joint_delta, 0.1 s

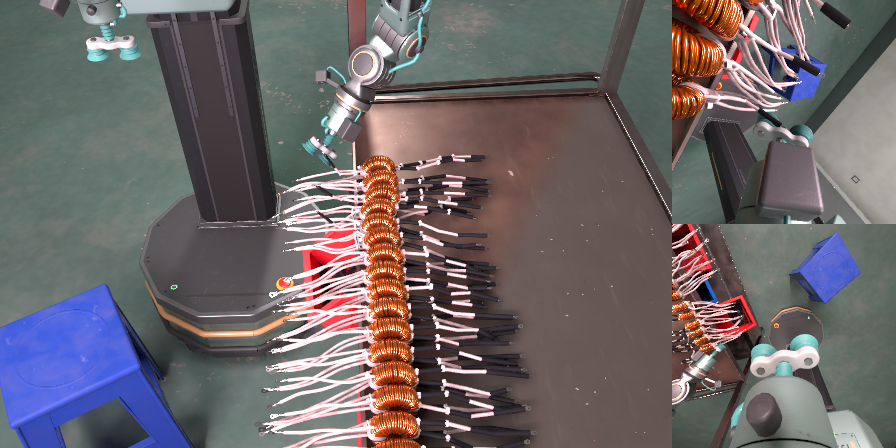R joints 151 -7 41 103 21 -48 24, 459 6 370, 0 0 -100, 0 -100 0, 40. L joints 116 36 -19 129 -42 8 -23, 366 287 91, 32 -54 -78, 35 -69 63, 40. Torso joints 714. Camera 1309 352 847, -71 -3 -70, 0 100 -4

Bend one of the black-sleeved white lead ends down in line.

L505455511518534554526500
